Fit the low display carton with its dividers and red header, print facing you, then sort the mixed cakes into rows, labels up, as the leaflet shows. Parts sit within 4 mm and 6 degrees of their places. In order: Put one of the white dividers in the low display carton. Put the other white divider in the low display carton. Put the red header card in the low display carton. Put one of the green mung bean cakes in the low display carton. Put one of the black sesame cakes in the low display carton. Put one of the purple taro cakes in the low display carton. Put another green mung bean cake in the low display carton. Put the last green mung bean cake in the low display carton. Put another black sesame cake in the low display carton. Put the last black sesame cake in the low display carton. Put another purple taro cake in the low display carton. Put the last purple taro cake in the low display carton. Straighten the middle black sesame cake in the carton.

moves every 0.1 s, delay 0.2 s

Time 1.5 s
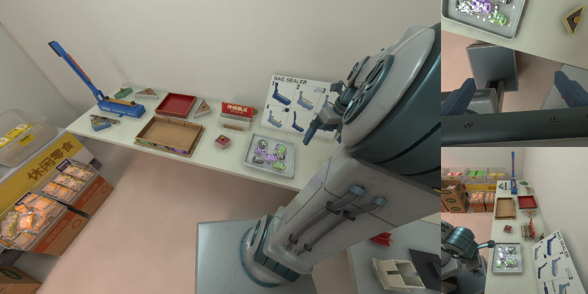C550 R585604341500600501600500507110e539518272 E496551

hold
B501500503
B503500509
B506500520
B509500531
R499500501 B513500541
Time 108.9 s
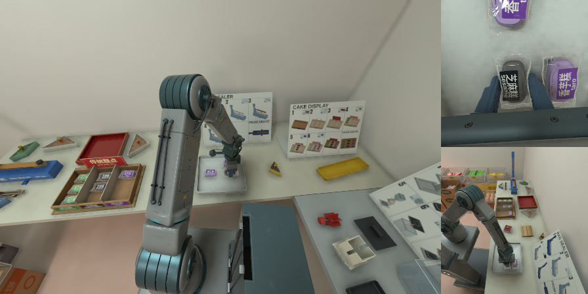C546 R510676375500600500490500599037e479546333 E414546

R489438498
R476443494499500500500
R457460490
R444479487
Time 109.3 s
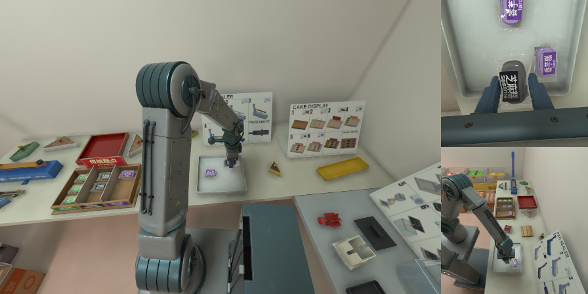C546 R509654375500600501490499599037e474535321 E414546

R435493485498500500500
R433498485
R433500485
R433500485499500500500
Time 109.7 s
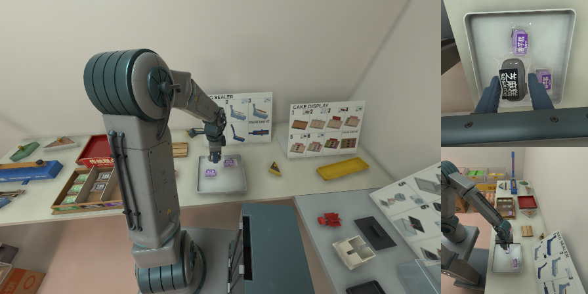C546 R489643370500600499490501599037e465528307 E414546

R434500484
R433500485499500500500
R434500484
R433500485498500501500
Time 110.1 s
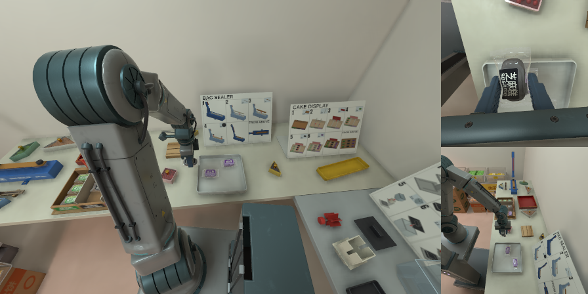C546 R465643364501600498490502599037e458525299 E414546

R434500485
R433500485
R433500485499500500500
R433500484
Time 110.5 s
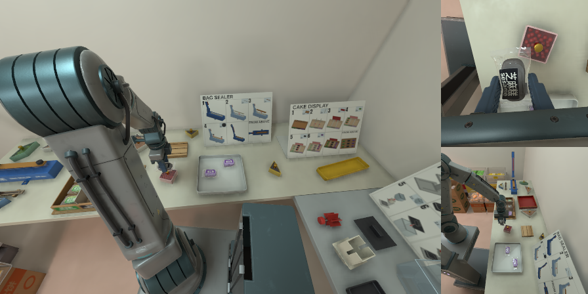C546 R435643357501600496490504599037e451525296 E414546

R434501485499500500500
R434500485
R434500485499500501500
R433500485499500501500
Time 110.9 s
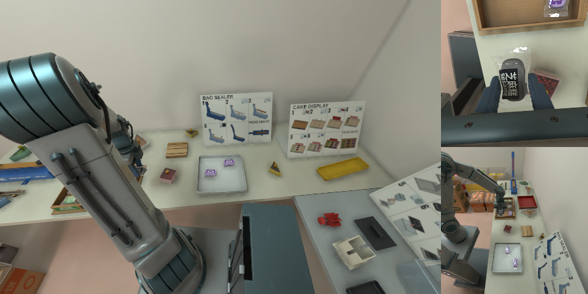C546 R411643351501600495490505599037e442528296 E414546

R433500485498500500500
R433501484
R436506485
R442514486
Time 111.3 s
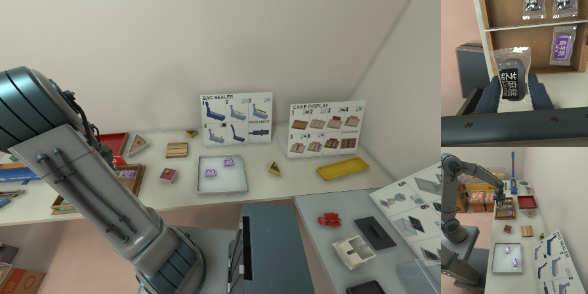C546 R384643344501600493490507599037e429533297 E414546

R458528490499500501500
R475539495
R490539499
R497531499
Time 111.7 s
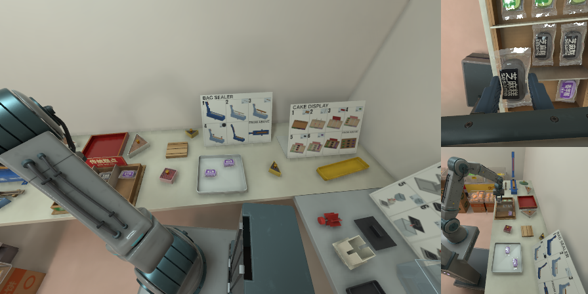C545 R358648338501600492490508599037e415541299 E414546

R501517500
hold
hold
hold
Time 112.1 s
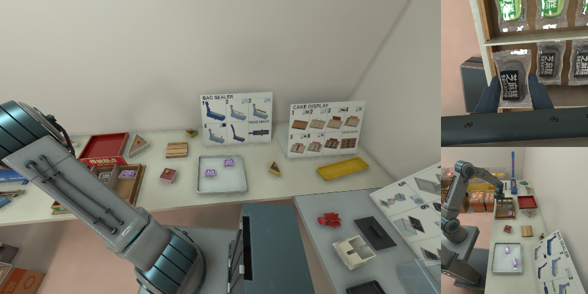C546 R355661337501600491490509599037e409547302 E414546

hold
R500511499
R500523499
R500532499500501500500e486515504
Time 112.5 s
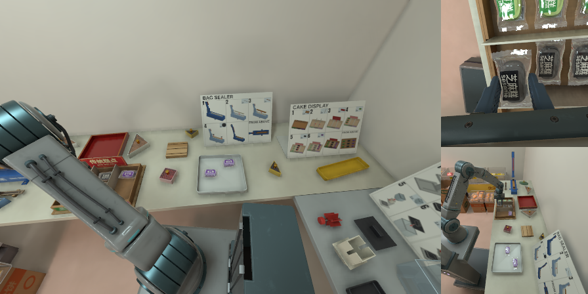C546 R355661337501600491490509599037e409547302 E414546

R500531499
R501525499
R501518500
R501510500
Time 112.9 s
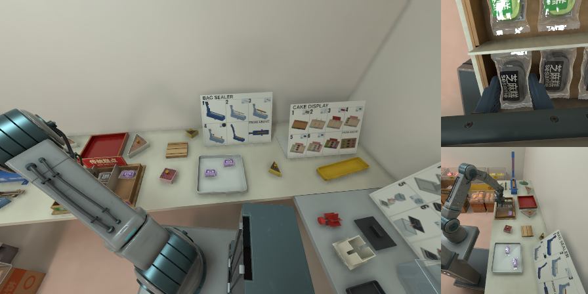C546 R355673337501600491491509599037e405553304 E414546

hold
hold
hold
hold
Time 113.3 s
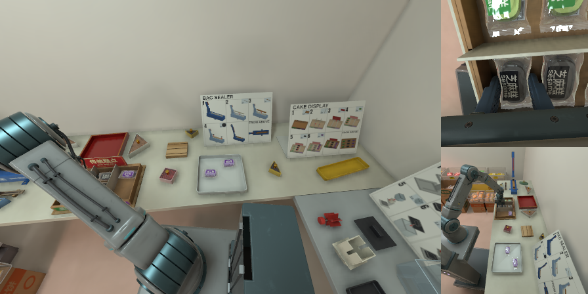C546 R356677337500600492491508599037e403555305 E414546

R500500500500500500509
hold
hold
hold
hold
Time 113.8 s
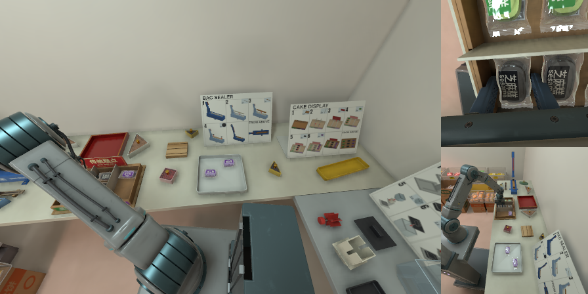C546 R355677337500600492491508599046e403555305 E414546

hold
R500487501
R499472502
R499456503
R501449502
R504442503500503499500
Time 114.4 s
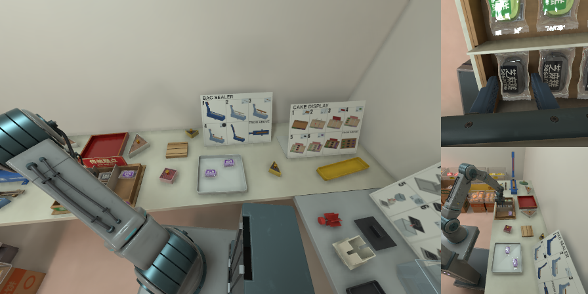C546 R355672337500600492491508599046e405552304 E414546

R511442504500508499500
R528457508501520500500
R545478511501532500500
R555493514501539500500
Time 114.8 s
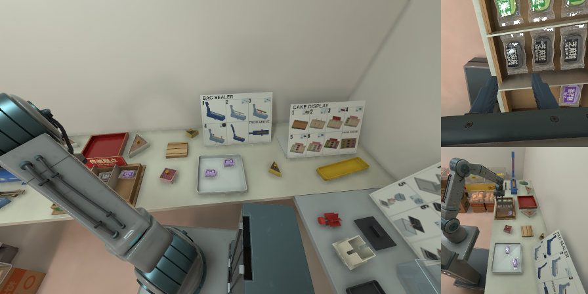C546 R358647339500600492498508600046e414542299 E414546

R556498515501540499500
R556499515501540499500
R556500515501540499500
R556500515501540499500
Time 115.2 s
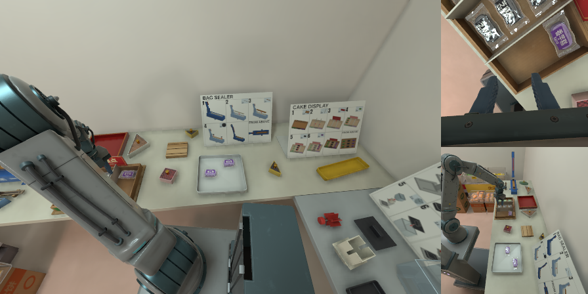C546 R380644345496600494549507587046e426533295 E414546

R557500515501540499500
R557499515500540499500
R557500515500540499500
R556500515500540498500
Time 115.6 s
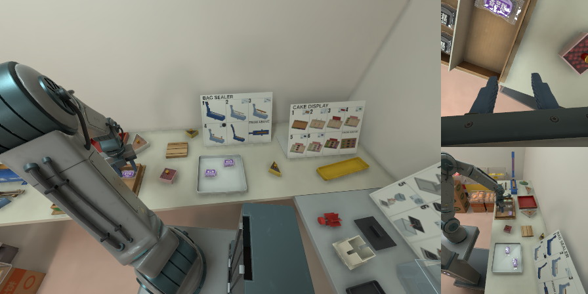C546 R403644351495600498588506546046e434529293 E414546

R557500514500540498500
R557499514500540498500
R557500515501540498500
R557500515500540498500
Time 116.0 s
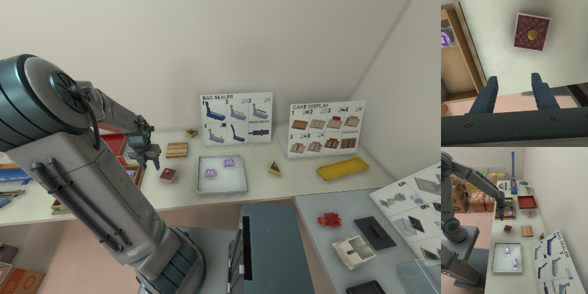C546 R426644357496600500600504492046e440527293 E414546

R557500514500540499500
R557500514500540499500
R557500514500540499500
R557500514499540499500
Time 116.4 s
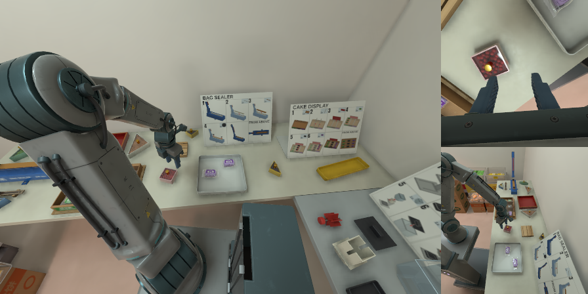C546 R446644362497600501584503445046e443527296 E414546

R557501514499540499500
R555507514499539499500
R550515513499536499500
R538529509499527499500
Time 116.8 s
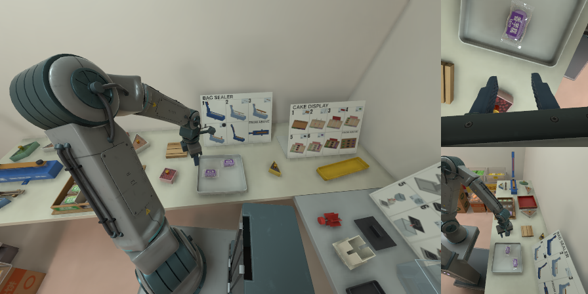C546 R471644369499600501534501406046e443530305 E414546

R523539505500516499500
R510538502500507500500e499521529
R503528501
R500515500
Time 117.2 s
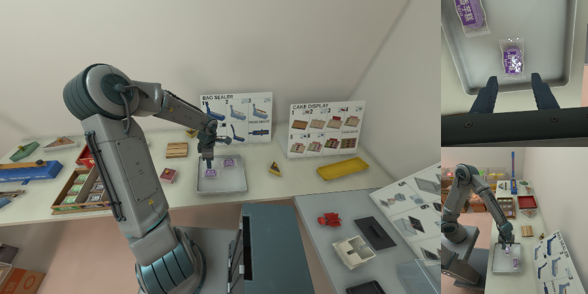C546 R485654372500600500502500400046e443539320 E414546

hold
hold
R499500500
hold
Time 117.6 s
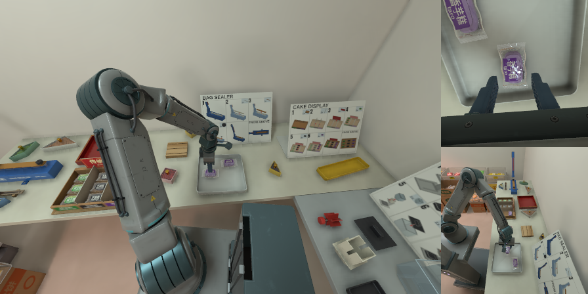C546 R486662373500600500501500400046e443543326 E414546

hold
R500510500500501500505
R499521501
R499528501
R500528500
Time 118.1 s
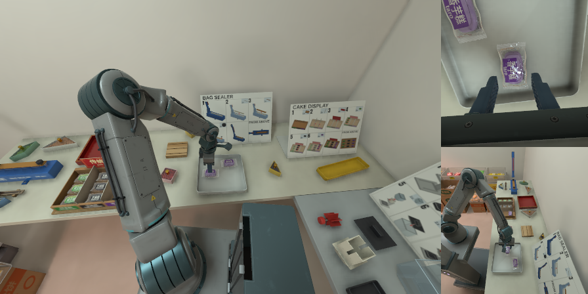C545 R485663373500600500500500400046e443544327 E414546

R500524499
R500520500
R500511500
R500504500
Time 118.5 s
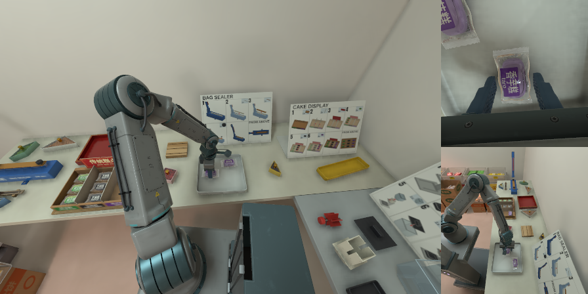C546 R485674373500600500500500400051e444549333 E414546

R500500500501500500500
hold
hold
R500499500500500500485
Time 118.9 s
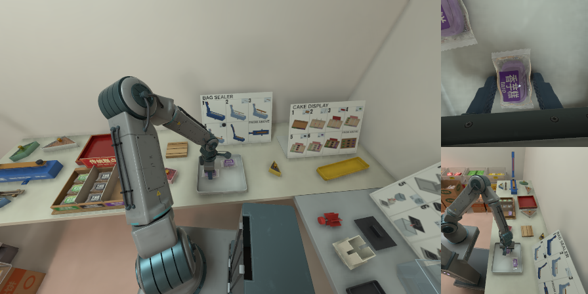C546 R485677373500600500500500400051e444551335 E414546

hold
hold
hold
hold
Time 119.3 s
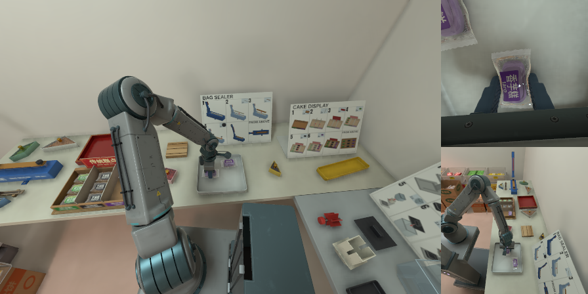C546 R485677373500600500500500400037e444551335 E414546

hold
R500487500
R500472500
R500454500
R499445499500499500500
R492440499500493500500
